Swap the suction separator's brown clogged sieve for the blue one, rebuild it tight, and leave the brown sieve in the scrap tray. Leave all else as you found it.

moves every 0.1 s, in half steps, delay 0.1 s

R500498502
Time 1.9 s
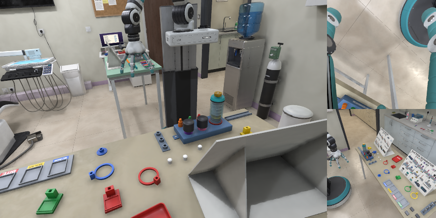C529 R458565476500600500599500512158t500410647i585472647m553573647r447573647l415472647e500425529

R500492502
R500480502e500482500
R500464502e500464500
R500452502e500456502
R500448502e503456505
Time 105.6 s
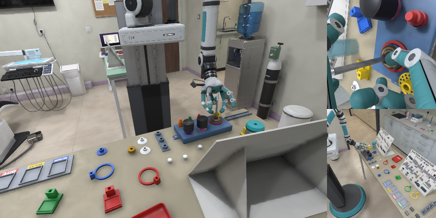C529 R549597408505571429554557562069t500416647i522493647m487483593r487518647l425476647e538451458

R493512485
R498512498
R498510502
R497506503
R496502501
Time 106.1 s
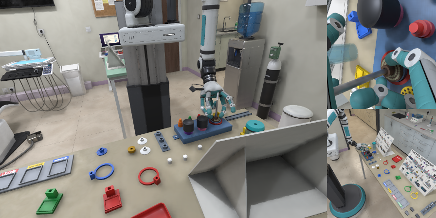C529 R548601405505571429554557561069t500416647i522493647m487483593r487518647l425476647e537455454

hold
hold
Ri496502500r503497500
hold
Rr503497500
Ri496501500r502496500
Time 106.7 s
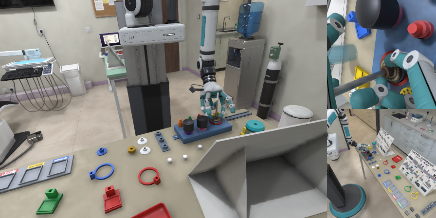C529 R548601405505571429554557561067t500416647i519494647m487483593r489516647l425476647e538455453

Ri496501500r502496500
Ri496501500r502496500
Ri496501500r503497500
Ri496502500r504496499
Rr505495498
Ri495503498r506494496
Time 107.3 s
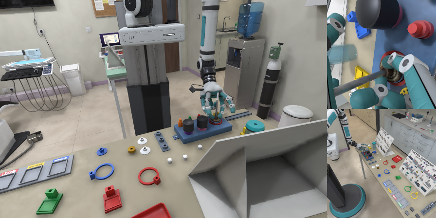C529 R548601405505571429554557561064t500416647i515495648m487483593r491512648l425476647e538455453

Ri492504496
Rr506495496
R498498500
hold
R498490500500498500500
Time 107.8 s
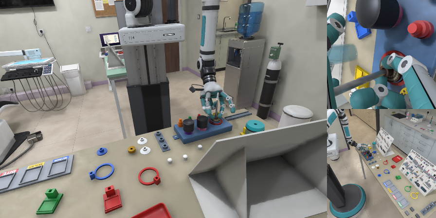C529 R548601405505571429554557561063t500416647i514495648m487483593r492511648l425476647e538455453

R498474500500496500500
R496462501500486500500
R494460499500470500500
R494460499500460500500
R494458499500456498500
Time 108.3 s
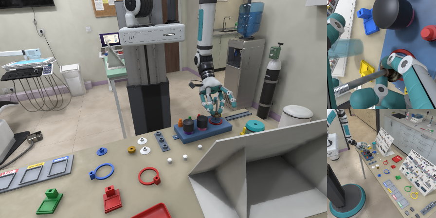C529 R548594405514571431546557568063t500416647i514495649m487483593r492511648l425476647e533448452

R494456499500454498500
R494456499500452500500
R494452499500458500500
R496448499500468498500
R496434501500480498500
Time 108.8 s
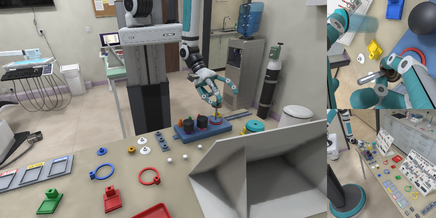C529 R548582405540571442515557581063t500416647i514495648m487483593r492512648l425476647e519436445

R496416501500492500500
R492412490500500500500
R479422468500506500500
R462438441502512500500
R446452416502518502500
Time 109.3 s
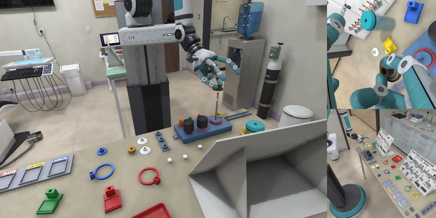C529 R546562402545571445509557581063t500416647i514495648m487483593r492512648l425476647e503418452

R439464401502522502500
R436470397502524502500
R434474396503524503500
R434478396503524503500
R434482396505522503500
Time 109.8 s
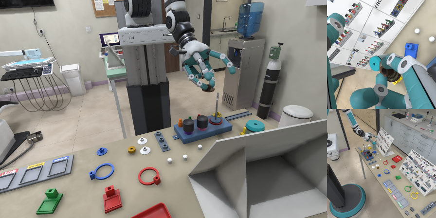C529 R529553375532573440525555580063t500416647i514495648m487483593r492512648l425476647e489414450

R434484396502522502500
R434486396502520502500
R434492396502520502500
R431498394502518502500
R431506394504516501500
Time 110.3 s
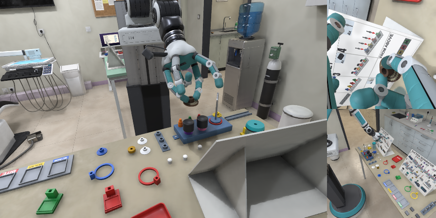C529 R511549346519576437539553575063t500416647i514495648m487483593r492512648l425476647e482418441

R434520398504516501500
R435534402504514501500
R438550407502512502500
R444570416500510500500
R452590433500508500500
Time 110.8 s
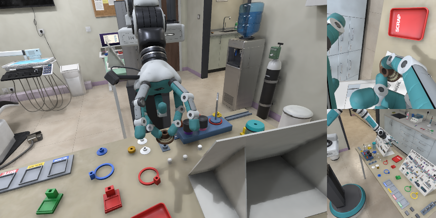C529 R493557318509579439549550572063t500416647i514495648m487483593r492512648l425476647e476433425

R463606453500506500500
R477616472498504500500
R489618488
R493600497498502500500
R497570503
